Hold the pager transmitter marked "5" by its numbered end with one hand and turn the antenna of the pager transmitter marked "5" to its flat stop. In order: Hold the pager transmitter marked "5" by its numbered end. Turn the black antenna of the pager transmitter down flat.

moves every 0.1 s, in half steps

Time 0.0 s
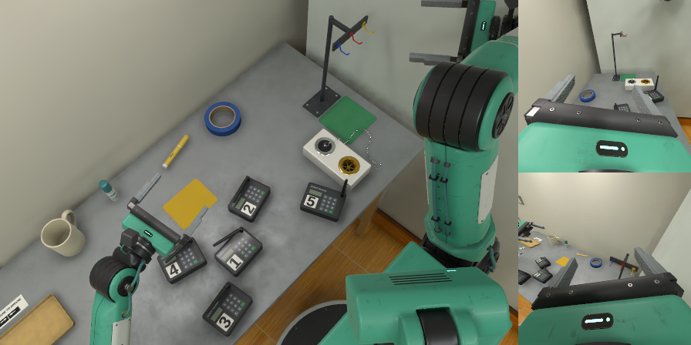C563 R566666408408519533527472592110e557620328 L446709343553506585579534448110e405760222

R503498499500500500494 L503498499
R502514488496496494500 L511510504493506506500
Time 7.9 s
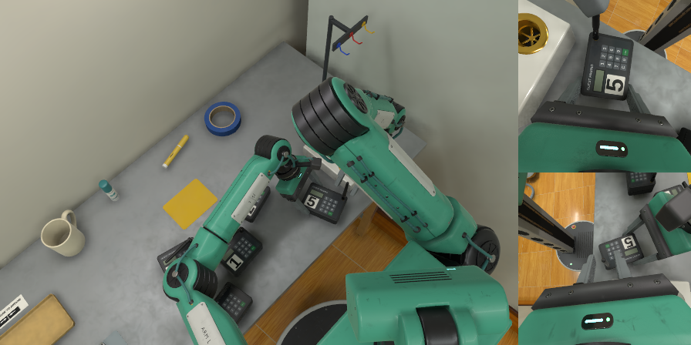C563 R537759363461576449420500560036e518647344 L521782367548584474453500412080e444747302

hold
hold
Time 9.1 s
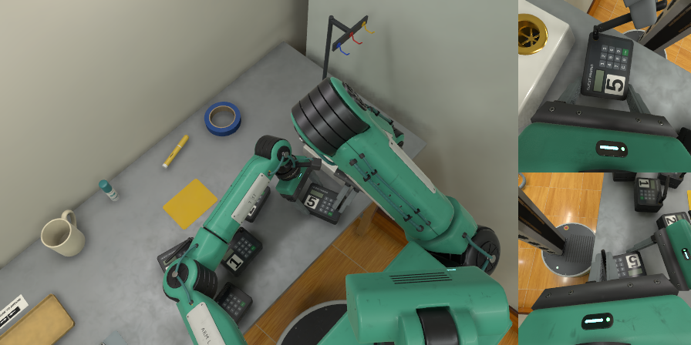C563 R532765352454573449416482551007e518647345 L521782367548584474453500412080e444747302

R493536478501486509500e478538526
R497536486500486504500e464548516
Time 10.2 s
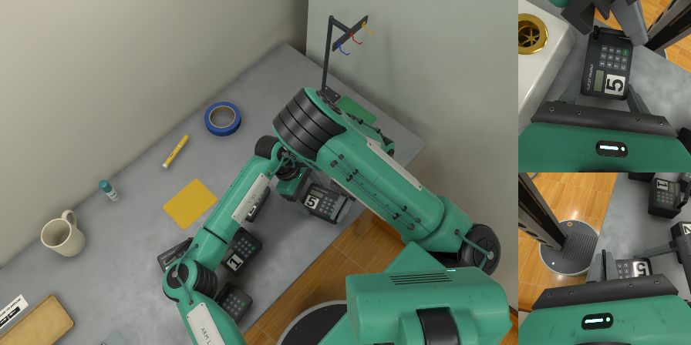C563 R531774349458571444411479540008e511659349 L521782367548584474453500412080e444747302

R506486507 L495486502
R512464513 L486468508
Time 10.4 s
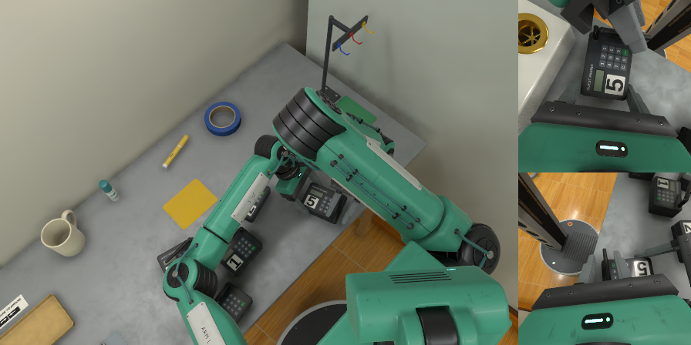C563 R532773350458571444411479540035e511658349 L520781367548584474453500412080e444747303

R518446521 L478446509
R522434527 L470434512
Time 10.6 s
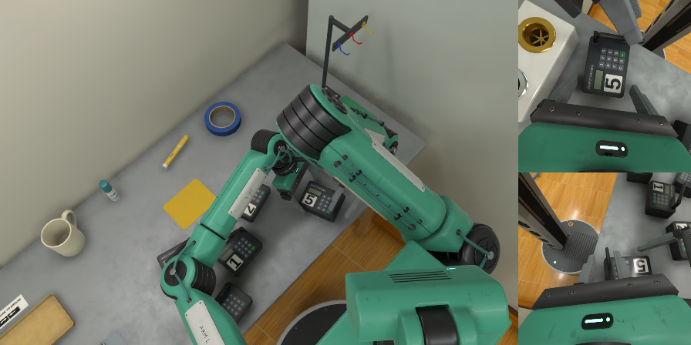C563 R534768353458572444411479540035e513654347 L518776368548584474453500412105e443744303

R523430530 L464424516
R522432527 L464422516
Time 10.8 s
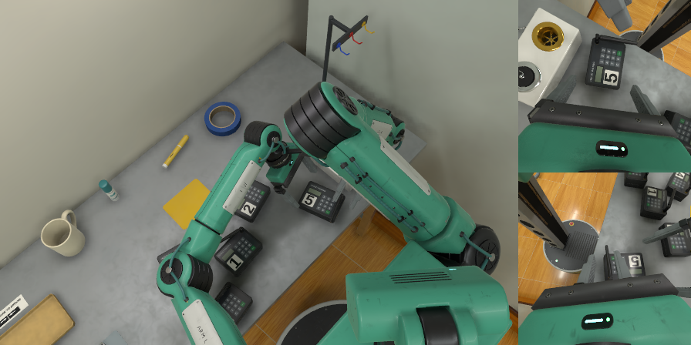C563 R536760356458572444411479540035e516650344 L514768370548584474453500412105e442739304

R519442524 L469434514
R515456518 L477450511e494460504
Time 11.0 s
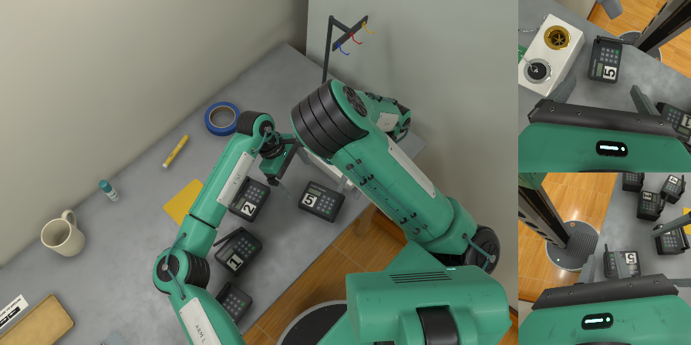C563 R539753359458572444411479540035e518646342 L511761372548584474453500412105e442734305

R508476507 L487470506
hold
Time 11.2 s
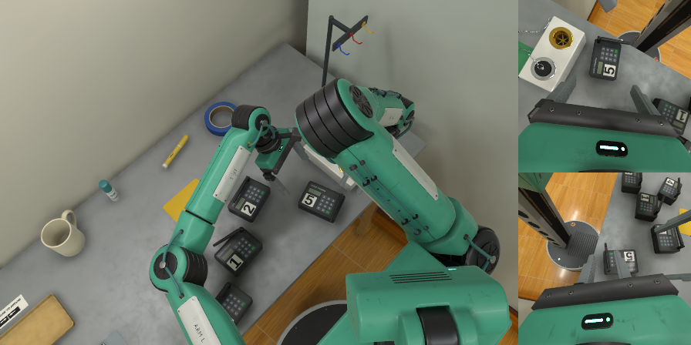C563 R540751360458572444411479540035e520645342 L509757373548584474453500412105e441730306

R499498497
hold
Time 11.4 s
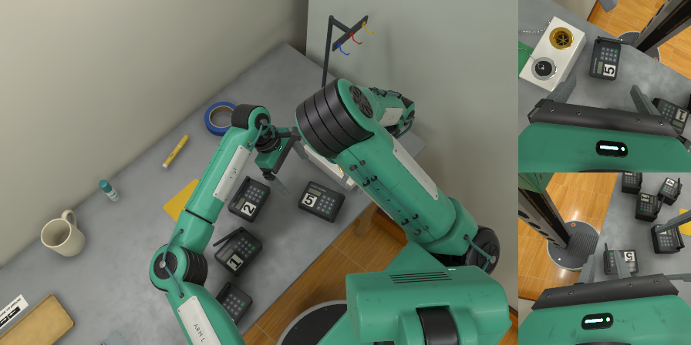C563 R540751360458572444411479540035e520645341 L509757373548584474453499412105e441730306

hold
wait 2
R500500496
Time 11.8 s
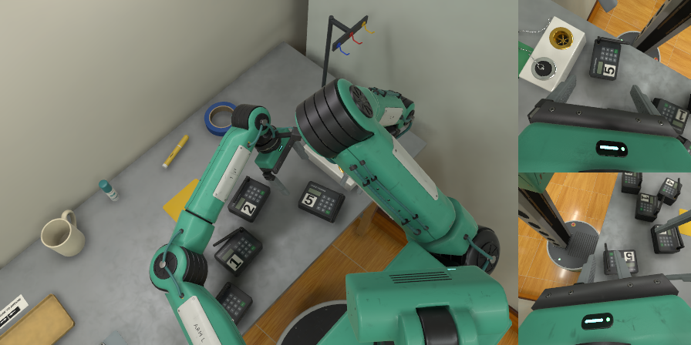C563 R540751360458572444411479540035e520645342 L509757373548584474453499412105e441730306

hold
hold
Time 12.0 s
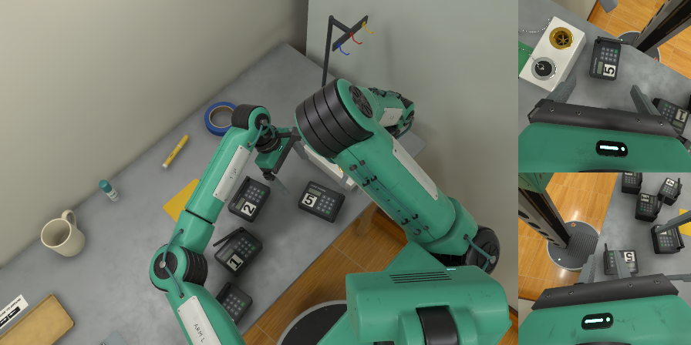C563 R539751360458572444411479540035e520645342 L509757373548584474453499412105e441730306

hold
hold
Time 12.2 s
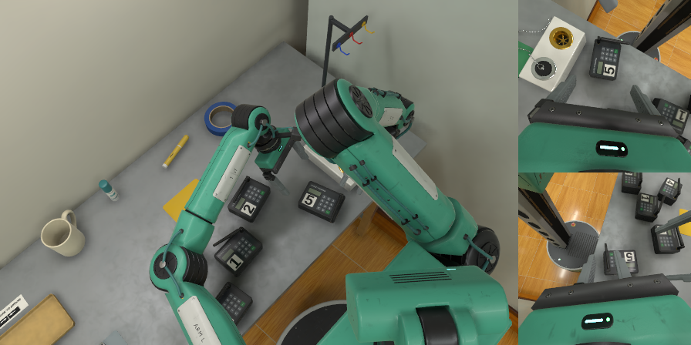C563 R539751360458572444411479540035e520645342 L509757373548584474453499412105e441730306

hold
hold
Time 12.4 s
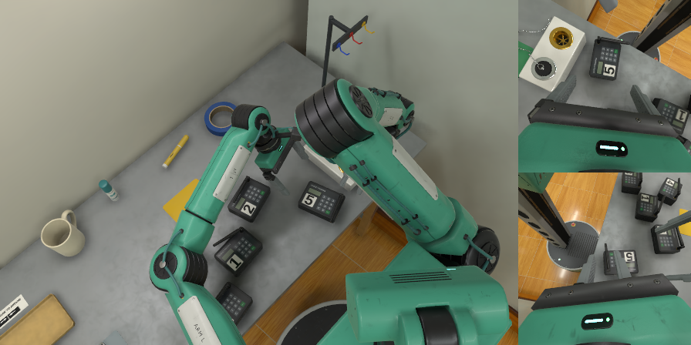C563 R539751360458572444411479540035e520645342 L509757373548584474453499412105e441730306

hold
hold
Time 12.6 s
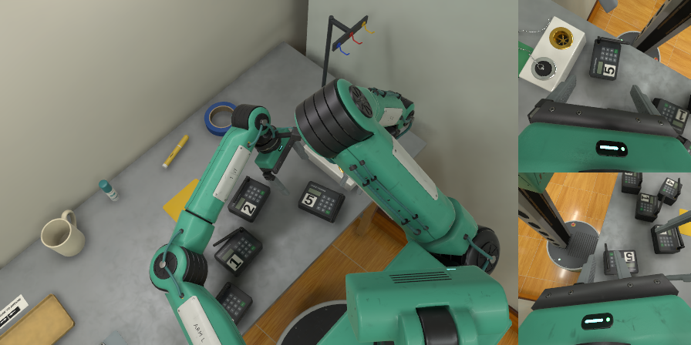C563 R539751360458572444411479540035e520645342 L509757373548584474453499412105e441730306

done
